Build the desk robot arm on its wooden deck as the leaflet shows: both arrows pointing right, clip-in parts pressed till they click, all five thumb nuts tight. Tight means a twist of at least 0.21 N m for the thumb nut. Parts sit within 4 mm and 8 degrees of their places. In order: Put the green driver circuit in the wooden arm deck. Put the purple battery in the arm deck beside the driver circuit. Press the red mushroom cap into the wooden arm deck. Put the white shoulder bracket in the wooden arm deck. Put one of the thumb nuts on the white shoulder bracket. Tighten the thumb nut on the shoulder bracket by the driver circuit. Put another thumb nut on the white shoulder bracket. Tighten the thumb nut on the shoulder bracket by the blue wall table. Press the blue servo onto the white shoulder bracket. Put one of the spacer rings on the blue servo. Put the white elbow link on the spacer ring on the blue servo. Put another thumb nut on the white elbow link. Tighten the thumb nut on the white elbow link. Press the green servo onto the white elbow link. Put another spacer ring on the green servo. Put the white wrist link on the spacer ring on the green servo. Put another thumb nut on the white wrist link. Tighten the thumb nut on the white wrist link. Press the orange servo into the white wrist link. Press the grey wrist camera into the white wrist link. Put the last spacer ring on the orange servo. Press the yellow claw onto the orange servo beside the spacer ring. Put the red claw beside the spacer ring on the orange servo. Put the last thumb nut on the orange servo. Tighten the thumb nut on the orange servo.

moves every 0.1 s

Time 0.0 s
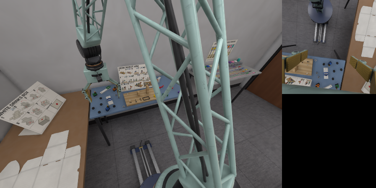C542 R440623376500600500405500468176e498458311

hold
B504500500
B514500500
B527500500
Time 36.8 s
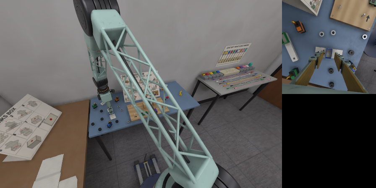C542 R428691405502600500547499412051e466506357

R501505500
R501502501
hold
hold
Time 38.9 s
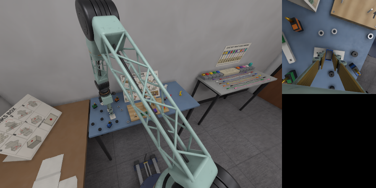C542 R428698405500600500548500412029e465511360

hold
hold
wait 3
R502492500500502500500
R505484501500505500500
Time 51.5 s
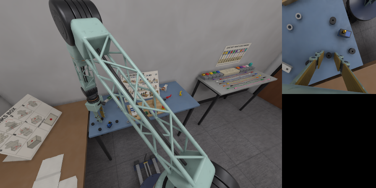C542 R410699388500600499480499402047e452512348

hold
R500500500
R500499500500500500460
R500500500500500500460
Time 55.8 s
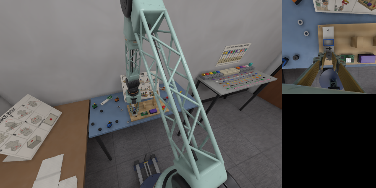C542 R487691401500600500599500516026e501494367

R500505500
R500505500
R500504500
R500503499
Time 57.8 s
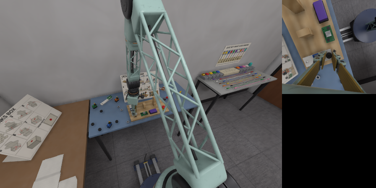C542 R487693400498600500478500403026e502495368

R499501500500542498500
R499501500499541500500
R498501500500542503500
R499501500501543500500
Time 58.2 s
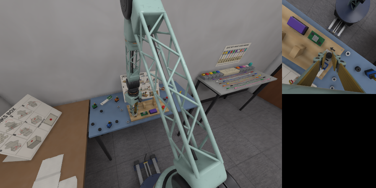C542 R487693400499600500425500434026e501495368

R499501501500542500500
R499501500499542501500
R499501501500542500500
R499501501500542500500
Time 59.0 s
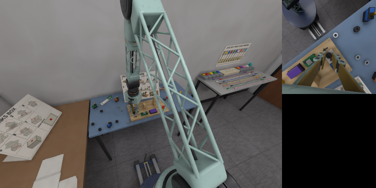C542 R487693400499600500413500550026e501496368

R500501501501542500500
R500501501500541501500
R500501501500542500500
R500501501500543500500
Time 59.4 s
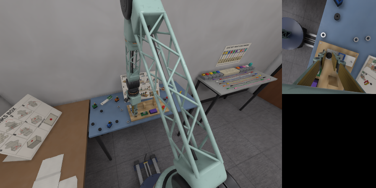C542 R487693401500600500458500591026e501496368

R500501500500542500500
R500501500500542500500
R500501500500542499500
R500501500500542501500
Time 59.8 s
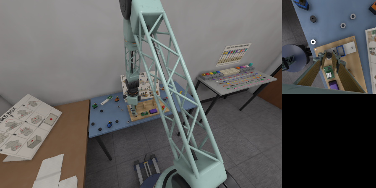C542 R487693401500600500519500598026e501496368

R500501500500542501500
R501501500500542499500
R501501500500541500500
R500501500500532500510
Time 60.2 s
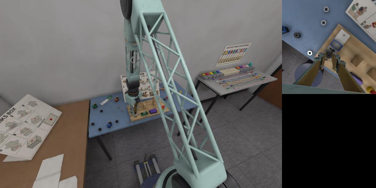C542 R487693401500600500573500569026e501495368

R500501500500516500500
R500501500500504500500
hold
R500500500
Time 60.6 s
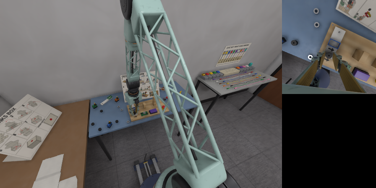C542 R487693401500600500582500557036e501496368

hold
hold
hold
R500499500500483500500
R500499500500467500500
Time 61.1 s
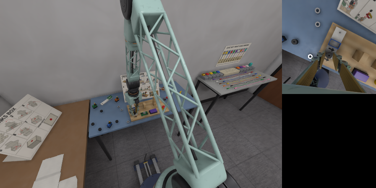C542 R487693400500600500576500565036e501496368

R500499500500460500500
R500499500500459500500
R500499500500458500500
R500499500500458500500
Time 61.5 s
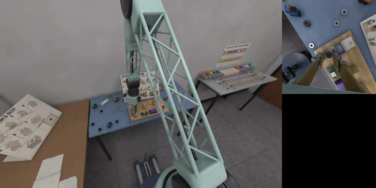C542 R487692401500600500525500597036e501495368

R500500500500459500500
R500500500500460500500
R500500500500460500500
R500500500500460500500
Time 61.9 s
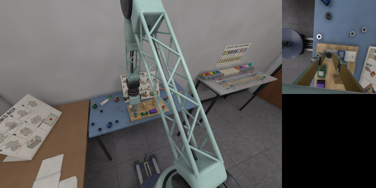C542 R487692401500600500465500594036e501495368

R500500500500460500500
R500500500500460500500
R500500500501460500500
R500500500501460500500
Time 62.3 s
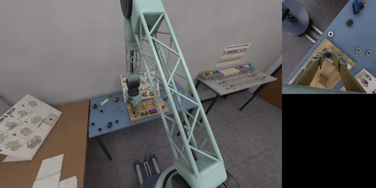C542 R487692401500600500418500557036e501495368

R500500500500460500500
R500500500500460500500
R500500500500460500500
R500500500500460500500
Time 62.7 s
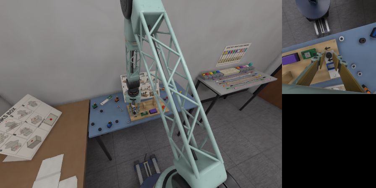C542 R487692400499600500400499501036e501495368

R500500501500460500500
R500500500500460500500
R500500500500460500500
R500500500500460500500
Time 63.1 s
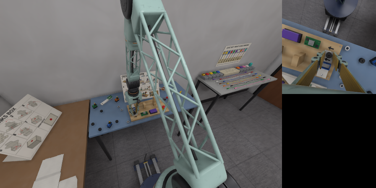C542 R487692401499600500417499444036e502495368

R500500500500460500500
R500500499501460500500
R500500500501460500500
R500500500500460500500
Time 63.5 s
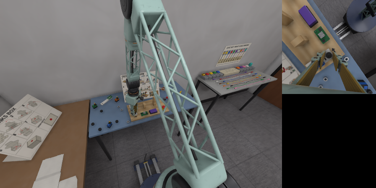C542 R487692400499600500464500407036e501495368

R500500500500460499500
R500500500500460500500
R500500500500460500500
R500500500500460500500
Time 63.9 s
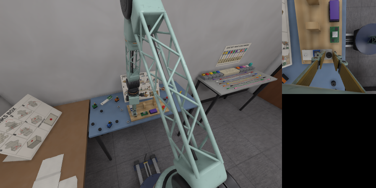C542 R487692401500600500523500403036e501495368

R499500500500460500500
R500500500500460500500
R501500500500460500500
R500500500500460500500
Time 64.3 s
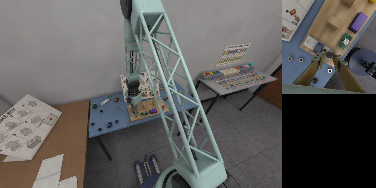C542 R487692401500600500574500433036e501495368

R500500500500460500500
R500500500500460500500
R500500500500460500500
R500500500500460500500
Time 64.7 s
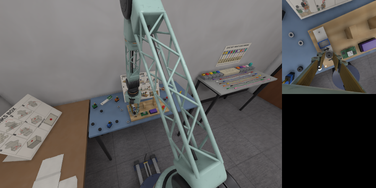C542 R487692401500600500599500487036e501495368

R500500500500464500464
R500500500500478500500
hold
hold
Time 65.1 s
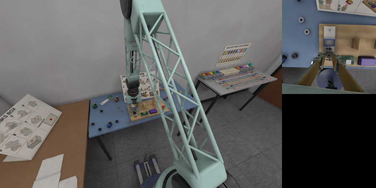C542 R487692401500600500598500522026e501495368

hold
hold
hold
hold
R500500500500517500500
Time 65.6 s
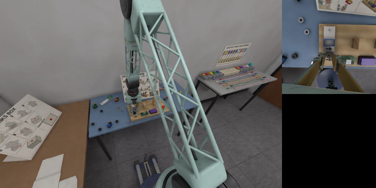C542 R487692401500600500598500519026e501495368

R500500500500534500500
R500500500500540500500
R500500500500540500500
R500500500500540500500
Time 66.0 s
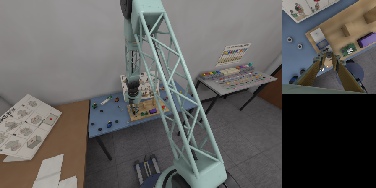C542 R487692401500600500592500460026e501495368

R500500500500540500500
R500500500500540500500
R500500500500541500500
R500500500500540500500
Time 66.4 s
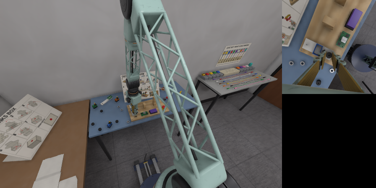C542 R487692401500600500553500415026e501495368

R500500500500540500500
R500500500500540500500
R500500500500540500500
R499500500500541501500
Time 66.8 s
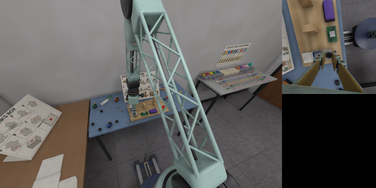C542 R487692400499600500496499400026e501495368

R500500500500541499500
R500500500500540499500
R499500500500540501500
R499500500500540501500
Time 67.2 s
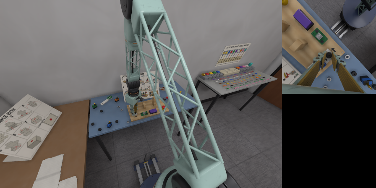C542 R487692401499600500439500421026e501495368

R500500500500540499500
R500500500500540500500
R500500500500540501500
R500500500500540500500
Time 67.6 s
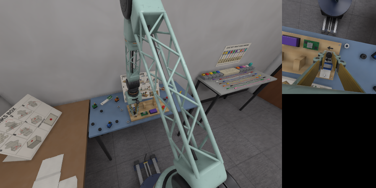C542 R487692401500600500405500469026e501495368

R500500500500540500500
R500500500500540501500
R499500500500540500500
R500500500500540500500
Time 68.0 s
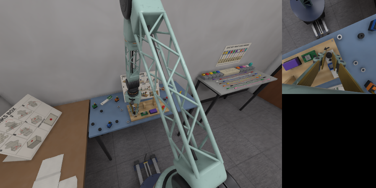C542 R487692401501600500404500529026e501495368

R500500500500540500500
R500500500499540501500
R500500500500540500500
R500500500501540500500
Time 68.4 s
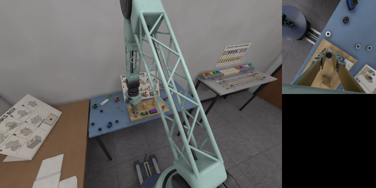C542 R487693401500600500437500578026e501495368

R500500500500541500500
R500500500499541501500
R500500500500541500500
R500500500501540499500
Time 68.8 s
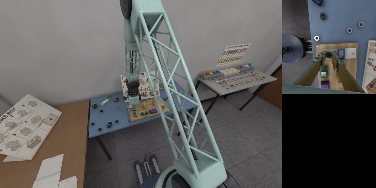C542 R487693401501600501493500600026e501495368

R500500500500540500500
R499500500500540502500
R500500500500541500500
R500500500500540499500
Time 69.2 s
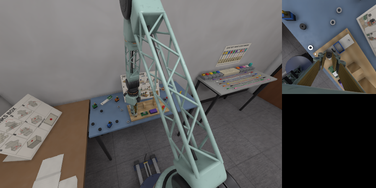C542 R487693401501600500551500586026e501495368

R500500500500540501500
R499500500501538501510
R500500500500524500500
hold
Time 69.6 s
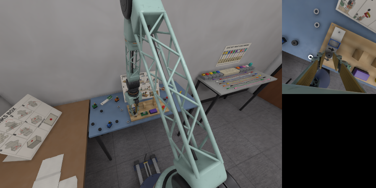C542 R487693401500600501583500556036e501495368

hold
hold
hold
R500500500500483500500
R500500500500467500500
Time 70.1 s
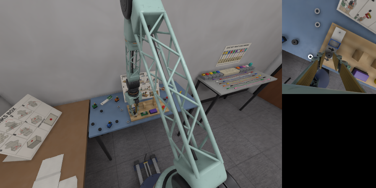C542 R487693401500600500577500564036e501495368

R500500500500460500500
R500500500500459500500
R500500500500459499500
R500500500500460499500
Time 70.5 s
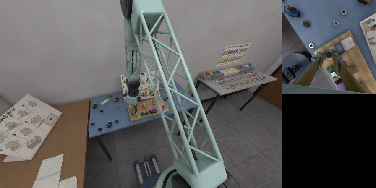C542 R487693401500600500527500596036e501495368

R500500500500460500500
R500500500500460500500
R500500500500460500500
R500500500500460500500
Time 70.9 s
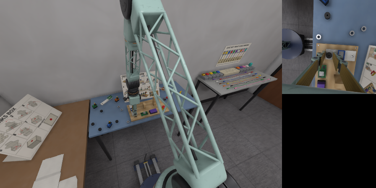C542 R487693401500600500467500594036e501495368

R500500500500460500500
R500500500500460500500
R500500500500460500500
R500500500500460500500
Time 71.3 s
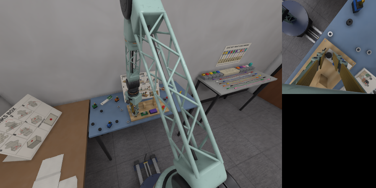C542 R487693401500600500419500559036e501495368

R500500500500460500500
R500500500500460500500
R500500500500460500500
R500500500500460500500
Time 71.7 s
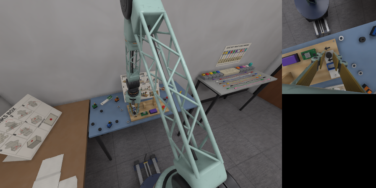C542 R487693401500600500400500503036e501495368

R500500500500460500500
R500500500500460500500
R500500500500460500500
R500500500500460500500
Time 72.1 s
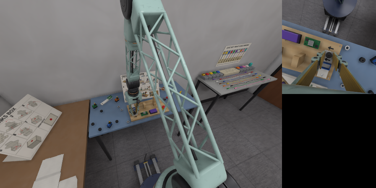C542 R487693401500600500416500446036e501495368

R500500500500460500500
R500500500501460500500
R500500500501460500500
R500500499500460500500
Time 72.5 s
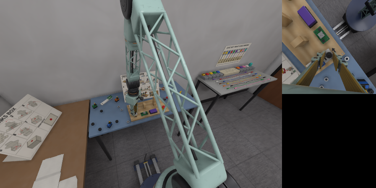C542 R487693401500600500461500408036e501495368

R500500500500460500500
R500500500500460500500
R500500500500460500500
R500500500500460500500
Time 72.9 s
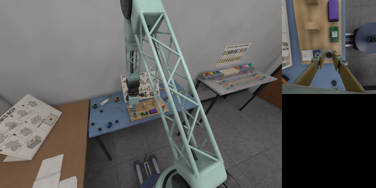C542 R487693401500600500521500402036e501495368

R500500500500460500500
R500500500500460500500
R500500500500460500500
R500500500501460500500
